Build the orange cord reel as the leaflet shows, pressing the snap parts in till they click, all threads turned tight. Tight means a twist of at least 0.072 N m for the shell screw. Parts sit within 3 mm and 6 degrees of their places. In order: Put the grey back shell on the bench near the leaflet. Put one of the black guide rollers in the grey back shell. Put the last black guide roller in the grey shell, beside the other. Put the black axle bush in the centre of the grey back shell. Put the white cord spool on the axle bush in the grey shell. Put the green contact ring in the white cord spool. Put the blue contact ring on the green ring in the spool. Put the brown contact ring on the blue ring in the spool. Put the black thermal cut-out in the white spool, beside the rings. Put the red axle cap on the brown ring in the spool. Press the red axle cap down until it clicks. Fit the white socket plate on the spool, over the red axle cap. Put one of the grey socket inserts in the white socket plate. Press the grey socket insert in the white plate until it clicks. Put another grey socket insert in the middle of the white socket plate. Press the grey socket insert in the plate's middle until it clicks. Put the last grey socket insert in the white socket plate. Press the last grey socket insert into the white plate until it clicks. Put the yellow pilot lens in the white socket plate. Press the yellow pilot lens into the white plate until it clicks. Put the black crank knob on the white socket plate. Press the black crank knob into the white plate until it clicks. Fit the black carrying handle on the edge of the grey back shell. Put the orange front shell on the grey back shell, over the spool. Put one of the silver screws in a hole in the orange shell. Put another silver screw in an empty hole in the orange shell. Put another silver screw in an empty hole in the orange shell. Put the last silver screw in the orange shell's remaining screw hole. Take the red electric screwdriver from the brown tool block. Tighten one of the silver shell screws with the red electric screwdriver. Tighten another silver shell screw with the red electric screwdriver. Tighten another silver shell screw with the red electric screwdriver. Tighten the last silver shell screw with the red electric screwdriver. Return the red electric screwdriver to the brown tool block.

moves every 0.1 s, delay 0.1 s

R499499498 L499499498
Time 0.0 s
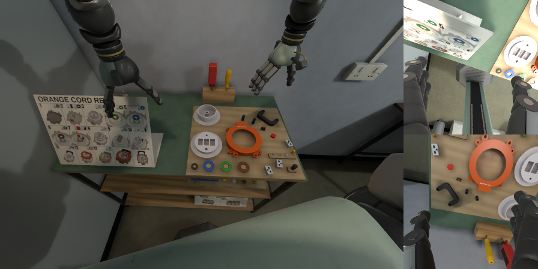C552 R566581372500600499403500476126t500425645i523574647m500574647r477574647e595497304 L445576341500600500597500523126t500576645i523426647m500426647r477426647e406491276 E486552

Ri500503499r500503499
Ri500511495r500511495
Ri500517491r500517491
Ri500519489r500519489
Ri500514491r500514491
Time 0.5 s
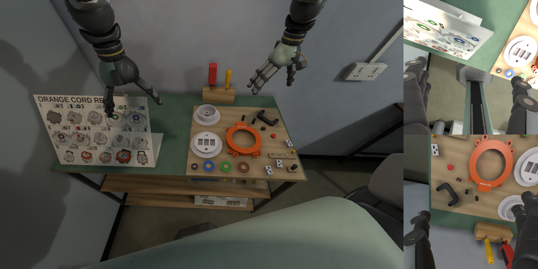C552 R566581372500600499403500476126t500425645i523585641m500574647r477585641e595497304 L445576340500600500597500523126t500576645i523426647m500426647r477426647e406491276 E486552

Ri500512491r500512491
Ri500509493r500509493
hold
Ri500504497r500504497
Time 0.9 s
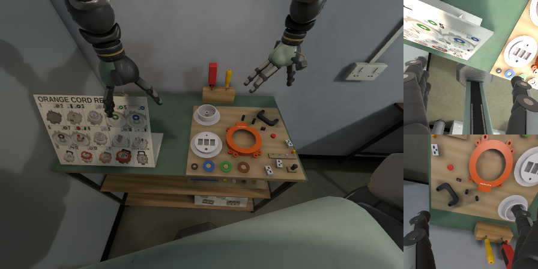C552 R566581372500600499403500476126t500424645i523600631m500574647r477600631e595497304 L445576340500600500597500523126t500576645i523426647m500426647r477426647e406491276 E486552

R499497499 L499498499
R499492499e497493502 L499493499e501494502
R500485499e498486502 L500486499e501487502
R500479498e498481502 L500479498e501482502
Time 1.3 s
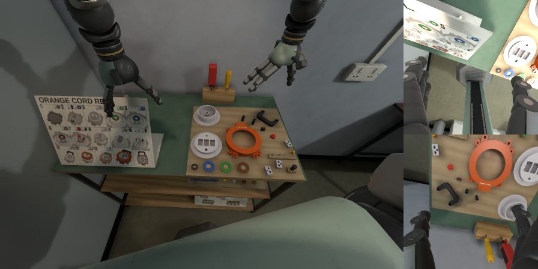C552 R566581372500600499403500476126t500424645i523603629m500574647r477603629e595498303 L445576341500600500597500523126t500576645i523426647m500426647r477426647e406492276 E486552

R499475498e497479502 L499475498e502479501
R499473498e496477502 L499473499e503477500
R499474499e496478502 L499475499e502478501
R499477499e497480502 L499479498e501481502
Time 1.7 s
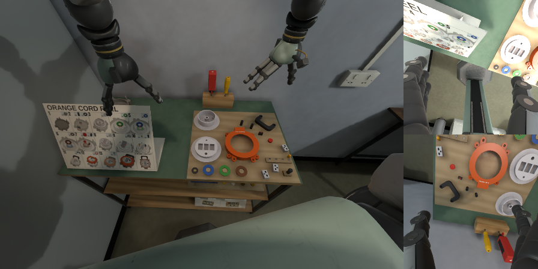C552 R566579372500600499403500476126t500424645i523603629m500574647r477603629e595497303 L445574341500600500597500523126t500576645i523426647m500426647r477426647e407492276 E486552

R499479499e497481502 L500480498e501481502
R499480499e498481502 L499480498e501481502
R499480498e498481503 L499480499e501481502
R499479498e498480502 L499480499e501481502
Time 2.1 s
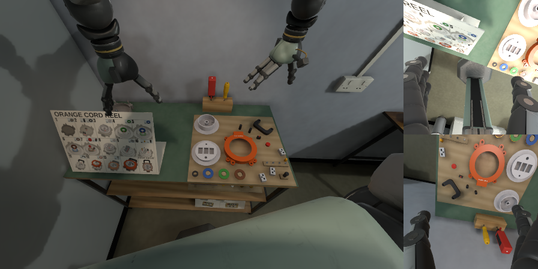C552 R566579372500600499403500476126t500424645i523603629m500574647r477603629e595497303 L445574340500600500597500523126t500576645i523426647m500426647r477426647e407492275 E486552

R500479498e498480502 L500480498e501481502
R500479498e497480502 L499479498e501481502
R499479499e497481503 L499480498e501481502
R499483499e498483504 L499484498e500483503
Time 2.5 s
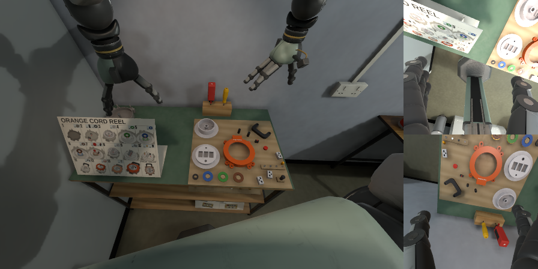C552 R566579372500600499403500476126t500424645i523603629m500574647r477603629e595497303 L445574341500600500597500523126t500576645i523426647m500426647r477426647e407492275 E486552

R499490498e499488504 L499490499e500488504
hold
hold
hold
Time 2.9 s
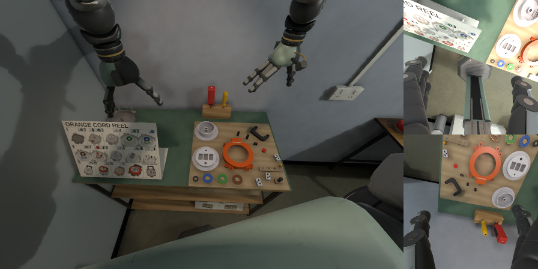C552 R566581372500600499403500476126t500424645i523603629m500574647r477603629e595497304 L445576341500600500597500523126t500576645i523426647m500426647r477426647e406491276 E486552

hold
hold
R500498498
R507502497501500499500
R519508495e508501495
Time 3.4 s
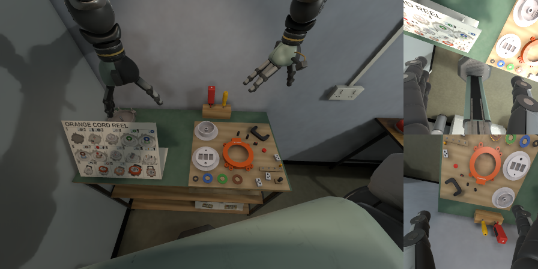C552 R566581372500600499403500476126t500424645i523603629m500574647r477603629e595497304 L445576341500600500597500523126t500576645i523426647m500426647r477426647e406491276 E486552

R533516491501501498500e514502490
R543523486501501498500e521504486
R546530481e525507483
R543534476e526509482
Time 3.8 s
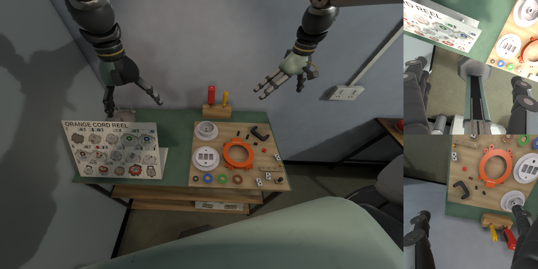C552 R580588368503600500403502477126t500424645i523603629m500574647r477603629e603498298 L445576341500600500597500523126t500576645i523426647m500426647r477426647e406491276 E486552

R535536473e524510482
R525533474500500501500e520510485
R515525479500500502500e514508489
R507514486
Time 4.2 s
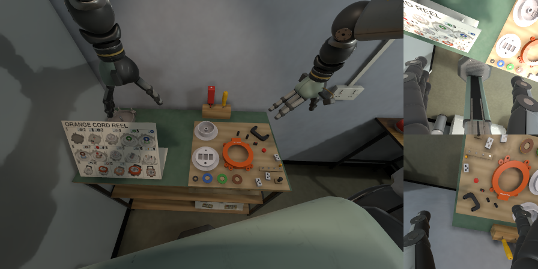C552 R595604358501600500403501477126t500424645i523603629m500574647r477603629e613502290 L445576341500600500597500523126t500576645i523426647m500426647r477426647e406491276 E486552

R502505493
hold
hold
R499498499
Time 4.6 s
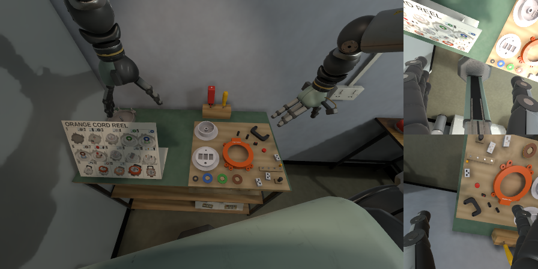C552 R597608355500600500403500477126t500424645i523603629m500574647r477603629e616504288 L445576341500600500597500523126t500576645i523426647m500426647r477426647e406491276 E486552

hold
hold
R499498498
R498497497
hold
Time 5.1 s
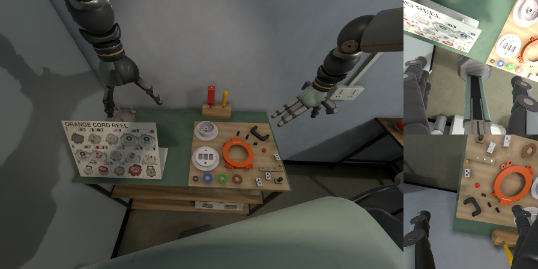C552 R597608355500600500403500477126t500424645i523603629m500574647r477603629e616504288 L445576341500600500597500523126t500576645i523426647m500426647r477426647e406491276 E486552

hold
R500499498t500501500 L497509493t500499500i500501500m500501500r500501500
R500499498500499501500t500504500m500496500 L495520488t500496500i500504500m500504500r500504500
R499499498t500507500m500493500 L492528483t500492500i500508500m500508500r500508500
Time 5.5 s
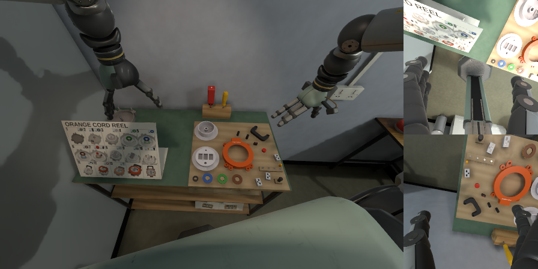C552 R597608354500600500403500477126t500425645i523603629m500574647r477603629e616504287 L444579339500600500597500523126t500575645i523427647m500427647r477427647e405492276 E486552

R499499498500500500500t500510500m500490500 L491534480t500490500i500510500m500510500r500510500
Rt500511500m500489500 L490540476t500489500i500510500m500510500r500510500
Rt500509500m500489500 L489543475t500491500i500510500m500510500r500510500
Rt500508499m500490499 L489544474t500493500i500511500m500511500r500511500
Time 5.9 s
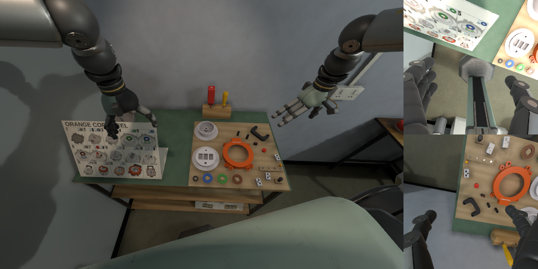C552 R597608354500600500403500476108t500436646i523603629m500561647r477603629e617504287 L441595330500600500597500523108t500564645i523438647m500438647r477438647e395499276 E486552

Rt500506499m500496499 L489545474t500494500i500511500m500511500r500511500e482520501
Rt500506500m500496500 L489545474t500494500i500511500m500511500r500511500e484520501
Rt500499501i500499501m500493501r500499501 L489545473t500493500i500511500m500511500r500511500e484522502
Rt500511501i500496503m500474499r500496503 L489544473t500492499i500511500m500511500r500511500e483526502
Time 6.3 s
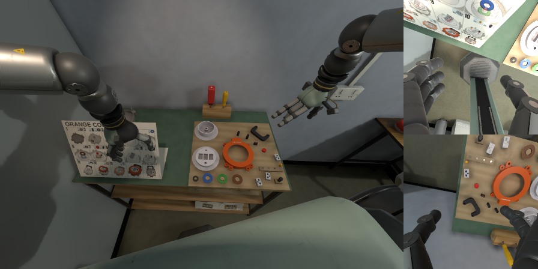C552 R597608354499600500403499476093t500443645i523603629m500554646r477603629e617504287 L436616319500600500597500523088t500557646i523451647m500451647r477451647e387508276 E486552

Rt500499500i500500499m500500499r500500499 L489544473t500492499i500511500m500511500r500511500e479535502
Rt500502499i500501499m500506499r500501499 L488542471t500491500i500512500m500512500r500512500e478538499
Rt500499499 L486539469t500490500i500512500m500512500r500512500e474541492
L485537465t500490500i500512500m500512500r500512500e472547486
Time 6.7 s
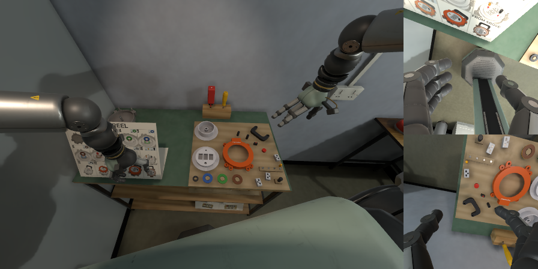C552 R597608354499600500403500476087t500445646i523602629m500549646r477602629e617504287 L431635307500600499597500523067t500549645i523464647m500464647r477464647e378522276 E486552

Rm500502500 L484535462501500500500t500490500i500512500m500512500r500512500e473542480
L482531461t500490500i500512500m500512500r500512500e474536473
L481528458t500489500i500512500m500512500r500512500e476533468
L481525456t500488500i500506500m500506500r500506500e476533460
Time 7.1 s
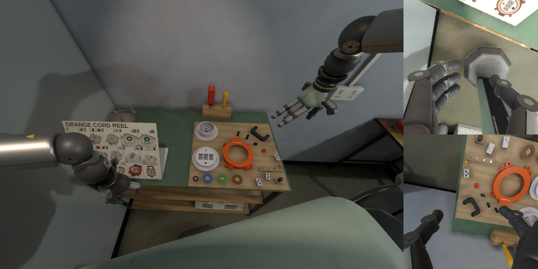C552 R597608354499600500403499476089t500446645i523603629m500553646r477603629e617504287 L424651291500600500597500523042t500538645i523478647m500478647r477478647e366541268 E486552

L482523456t500488500i500506500m500506500r500506500e478530457
L484527457t500487500e482529456
L487532461t500487500e488526461
L491538464t500495499i500503499m500503499r500503499e492528465
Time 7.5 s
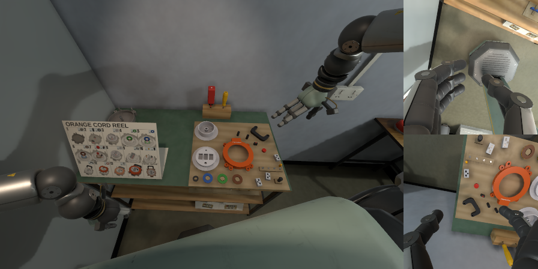C552 R597608354500600500403500476089t500446645i523603629m500553646r477603629e617504288 L416663272500600500597500522023t500525645i523485647m500485647r477485647e357555249 E486552

L495542469t500487495i500507497m500507497r500507497
L498544474t500497500i500500499m500500499r500500499
L500547478t500495499i500501500m500501500r500501500e503525489
L503549480t500492497i500503499m500503499r500503499
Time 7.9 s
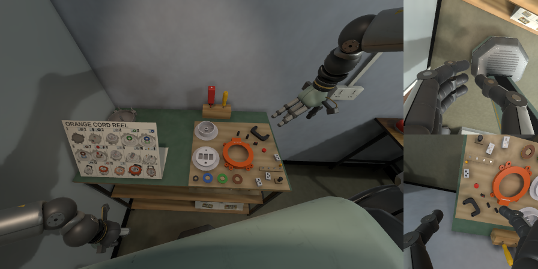C552 R597608355500600500403500476089t500446645i523603629m500553646r477603629e617504288 L414681260499600500597501522010t500516644i523488645m500488645r477488645e355566238 E486552

L505549483501499499500t500501501i500497501m500497501r500497501
L507549484i500497501m500497501r500497501
L506550484
L506550484
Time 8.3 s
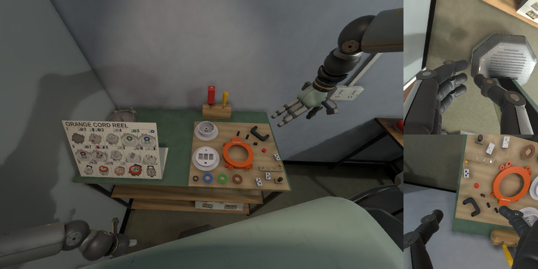C552 R597608355500600500403500476089t500446645i523603629m500553646r477603629e617504288 L416704252500600500597500523011t500515644i523486646m500486646r477486646e359578238 E486552

L506549485
L506549485
L507550484e523534510
L506549484
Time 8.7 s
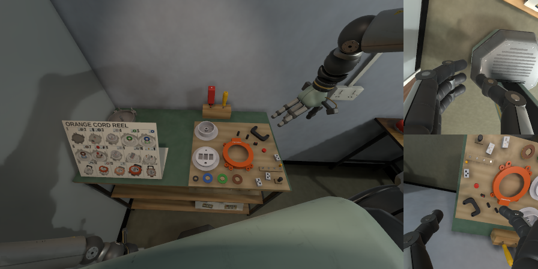C552 R597608355500600500403500476089t500446645i523603629m500553646r477603629e617504288 L419727245500600500597500523013t500516645i523485647m500485647r477485647e367593242 E486552

L506549484
L506549484
L506550484
L506548484
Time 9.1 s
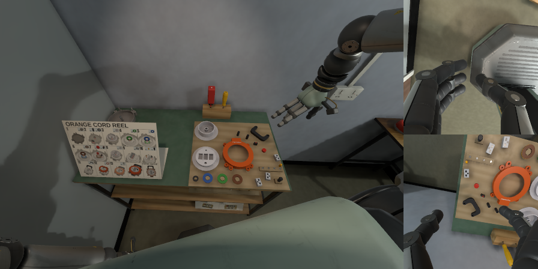C552 R597608355500600500403500476089t500446645i523603629m500553646r477603629e617504288 L421749238500600500597500523013t500517645i523485647m500485647r477485647e379609243 E486552

L505546485
L504541487
L503533489
L502524491
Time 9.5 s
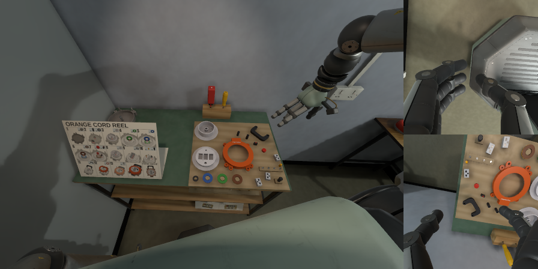C552 R597608355500600500403500476089t500446645i523603629m500553646r477603629e617504288 L423769232500600500597500523013t500517645i523485647m500485647r477485647e395623240 E486552

L502517494
L501509497
hold
hold
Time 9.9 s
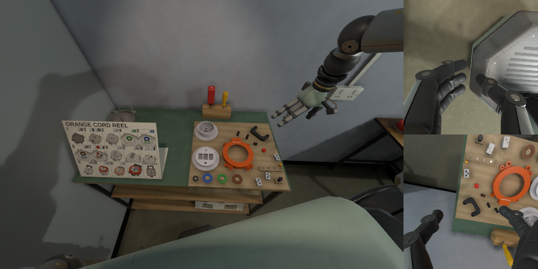C552 R597608355500600500403500476089t500446645i523603629m500553646r477603629e616504288 L424775231500600500597500523013t500517645i523485647m500485647r477485647e405629236 E486552

hold
hold
hold
L499500499
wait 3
B501502504
B506508515
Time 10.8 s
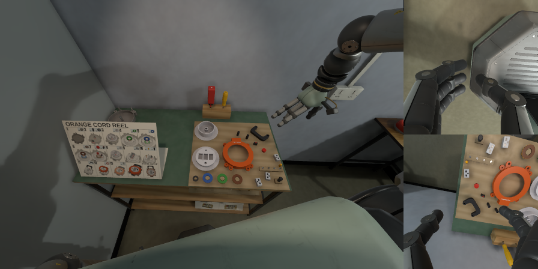C552 R597608355500600500403500476089t500446645i523603629m500553646r477603629e617504288 L424775230500600500597500523013t500517645i523485647m500485647r477485647e405629236 E486552

B512516530
B517524545
B521530557
B524535565
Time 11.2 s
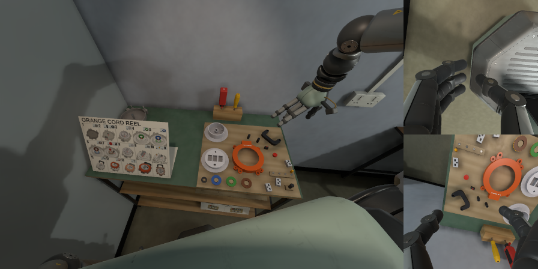C552 R596608355499600500403499476089t500446645i523603629m500553646r477603629e614504289 L422775231500600500597500523013t500517645i523485647m500485647r477485647e403629237 E486552

B525537569
B523536567
B522533563
B519528553
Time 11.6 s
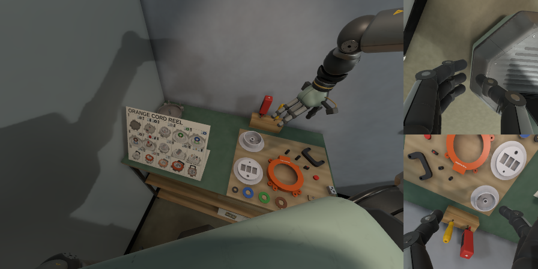C552 R597608354500600500403500476089t500446645i523603629m500553646r477603629e617504287 L424775230500600500597500523013t500517645i523485647m500485647r477485647e405629235 E486552

B515521541
B509513525
R503500498 B504505511
B505503511
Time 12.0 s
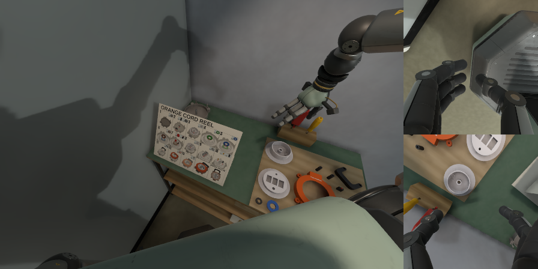C552 R598607354500600500403500476089t500446645i523603629m500553646r477603629e619504287 L425775230500600500597499523013t500517645i523485647m500485647r477485647e406629235 E486552

B513507524
B523512539
B530517552
B535521562
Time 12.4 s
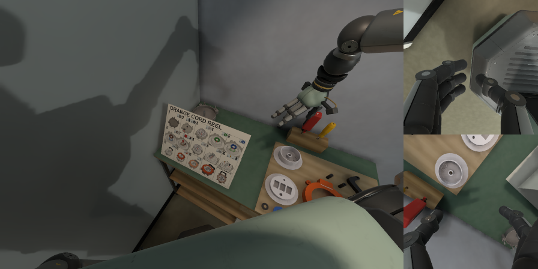C551 R596608356499600501403499476089t500446645i523603629m500553646r477603629e614504291 L422774232499600501597500523013t500517645i523485647m500485647r477485647e402629238 E486552

B538524568
B538523568
B536522565
B531519557
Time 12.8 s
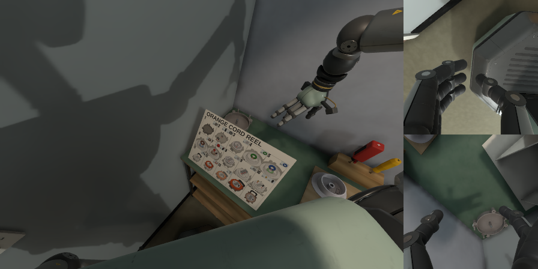C552 R597608355500600500403500476089t500446645i523603629m500553646r477603629e617504288 L424775230500600500597500523013t500517645i523485647m500485647r477485647e405629235 E486552

B525515546
B517510531
B509505516
hold
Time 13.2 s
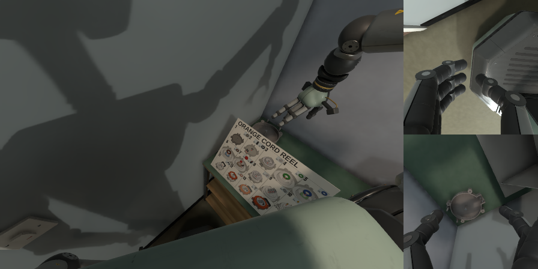C552 R597608354500600500403500476089t500446645i523603629m500553646r477603629e618504287 L425775229500600500597500523013t500517645i523485647m500485647r477485647e406629235 E486552

hold
hold
hold
hold
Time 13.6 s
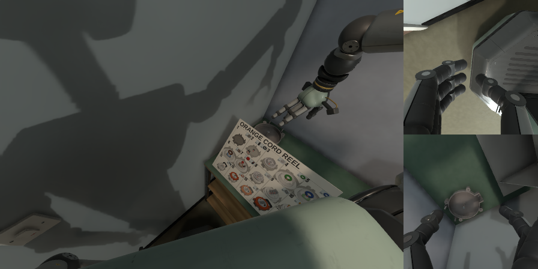C552 R597608355499600500403499476089t500446645i523603629m500553646r477603629e616504289 L424775231500600501597500523013t500517645i523485647m500485647r477485647e404629236 E486552

hold
hold
hold
hold
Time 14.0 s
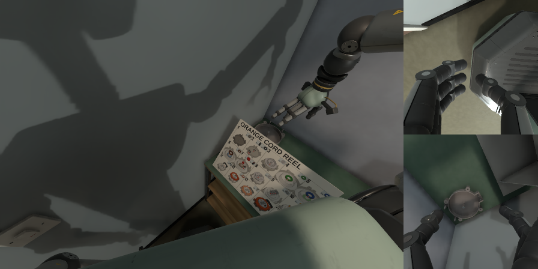C552 R597608355500600500403500476089t500446645i523603629m500553646r477603629e617504288 L424775230500600500597500523013t500517645i523485647m500485647r477485647e405629236 E486552

R500489498
R502480496
R513482487
R525491477
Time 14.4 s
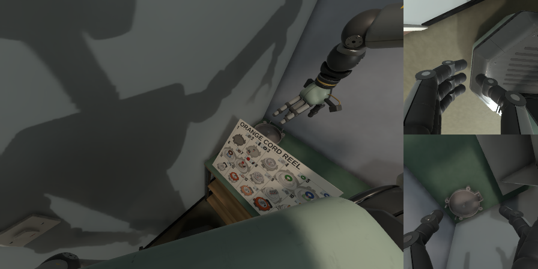C552 R598604354500600500403500476089t500446645i523603629m500553646r477603629e616502286 L424775230500600500597500523013t500517645i523485647m500485647r477485647e405629236 E486552

R533500470
R536507466
R536511464e516506466
R535511463e510501466
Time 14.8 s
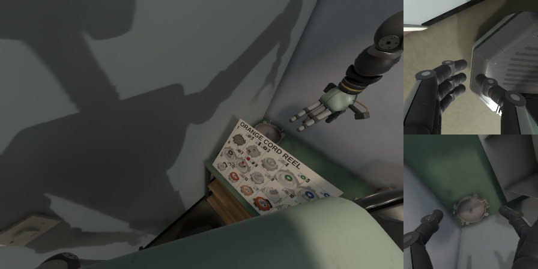C552 R610603343499600500403499476089t500446645i523603629m500553646r477603629e624505273 L424775230500600500597500523013t500517645i523485647m500485647r477485647e404629236 E486552

R532511461e506498466
R531511460 L499500500
R530510459500501499500
R529510457
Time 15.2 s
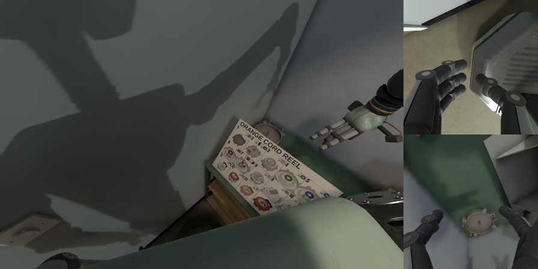C552 R625609326499600500403499476089t500446645i523603629m500553646r477603629e628505257 L424775231500600500597500523013t500517645i523485647m500485647r477485647e404629236 E486552

R527511456
R525511456
R523510455
R521510455
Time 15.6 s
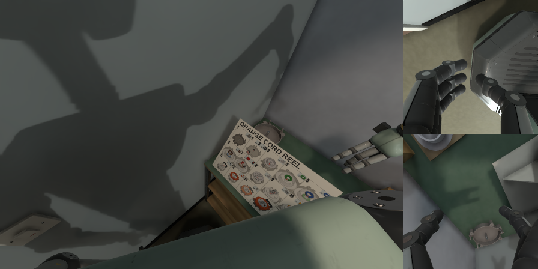C552 R638614308499600500403499476089t500446645i523603629m500553646r477603629e626502243 L424775231500600500597500523013t500517645i523485647m500485647r477485647e404629236 E486552

R519511453
R517511452
R516511451
R514510451
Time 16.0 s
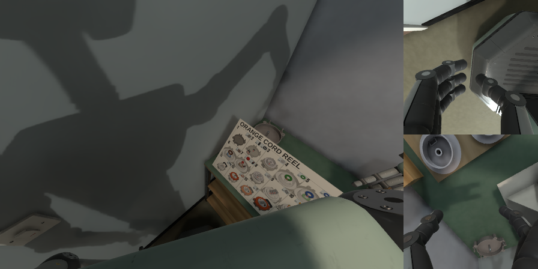C552 R646619287499600500403499476089t500446645i523603629m500553646r477603629e623500232 L424775231500600500597500523013t500517645i523485647m500485647r477485647e404629236 E486552

R511510451
R509511450
R507511450
R506511450e489486501
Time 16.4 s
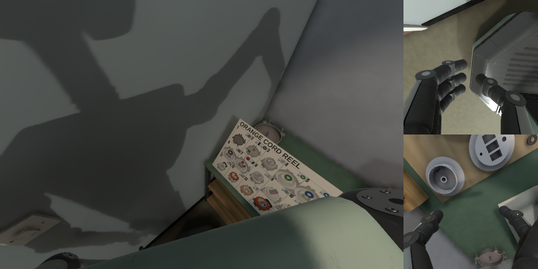C552 R652625266499600500403499476089t500446645i523603629m500553646r477603629e619499222 L424775231500600500597500523013t500517645i523485647m500485647r477485647e404629237 E486552

R504511450e490478519
R502510449e493485516
R499510451e498494508
R498511449e502497511
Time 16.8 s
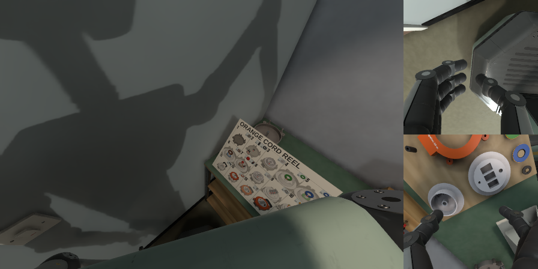C552 R654630244499600500403499476089t500446645i523603629m500553646r477603629e615493224 L424775231500600500597500523013t500517645i523485647m500485647r477485647e404629237 E486552

R498511451e507501516
R496511454500499500500e511506518
R495511461e513510516
R495511468500500499500e513513512
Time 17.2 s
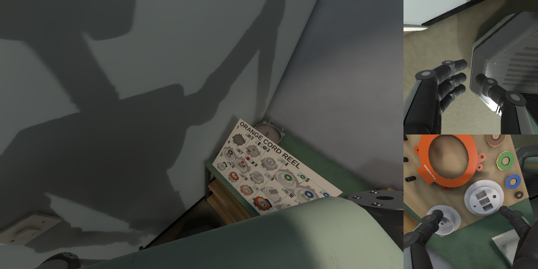C552 R653635223499600501403499476089t500446645i523603629m500553646r477603629e618494231 L424775231500600500597500523013t500517645i523485647m500485647r477485647e404629237 E486552

R496511479e511512504
R498510487
R498507493
hold
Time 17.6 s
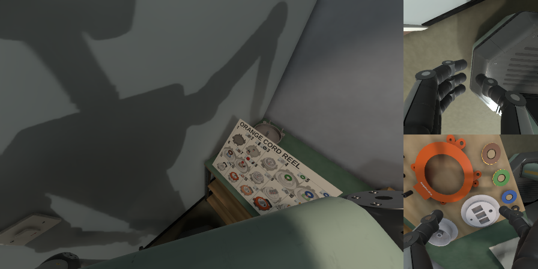C552 R652640212500600501403500476089t500446645i523603629m500553646r477603629e622499233 L424775231500600500597500523013t500517645i523485647m500485647r477485647e405629237 E486552

hold
R499499501
hold
hold
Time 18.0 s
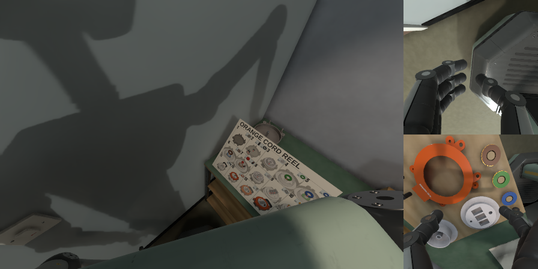C552 R651641212500600501403500476089t500446645i523603629m500553646r477603629e623500233 L424775231500600500597500523013t500517645i523485647m500485647r477485647e405629237 E486552

hold
R499500501
hold
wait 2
R500499500
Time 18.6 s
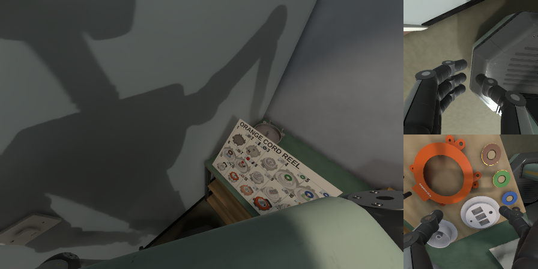C552 R651641212500600501403500476089t500446645i523603629m500553646r477603629e623500233 L424775231500600500597500523013t500517645i523485647m500485647r477485647e405629237 E486552

Re498499495
R500498499
Re497499494
hold
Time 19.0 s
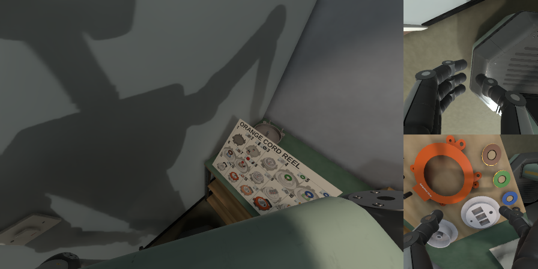C552 R652641212500600501403500476089t500446645i523603629m500553646r477603629e622500231 L424775231500600500597500523013t500517645i523485647m500485647r477485647e405629237 E486552

hold
hold
R499493508500502500500t500502500m500498500e499495512
R497488517500505500500t500505500m500494500e498490522
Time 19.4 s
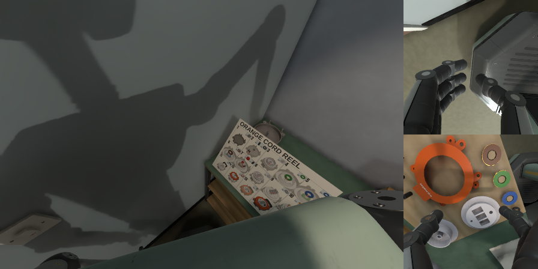C552 R652640213500600501403500477089t500446645i523603629m500553646r477603629e622499230 L424775231500600500597500523013t500517645i523485647m500485647r477485647e404629237 E486552

R495491529500509500500t500508500m500491500e499491529
R494497540500512500500t500511500m500489500e500494529
R492503547500515501500m500488501e500496522
R491506551500517501500t500507500m500488501
